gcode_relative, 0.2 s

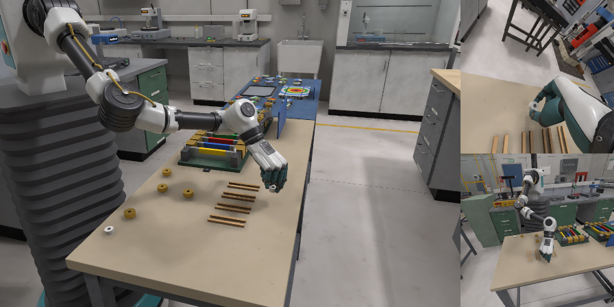R 321 -698 903, 0 -1 -100, 6 -100 1, 7, tips 15 31 124, 15 61 126, 7 44 64, -10 41 57, -21 41 52. Base. Camera -301 -1189 1381, 62 66 -43, 73 -69 -1

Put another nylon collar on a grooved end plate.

G91 G1 X12.7 Y46.0 Z16.5 A0.4 B0.3 C5.0 S0.0
M100 (middle) 0.0 1.0 -0.7
M100 (ring) -1.0 0.4 0.1
M100 (little) -0.4 1.0 -0.9
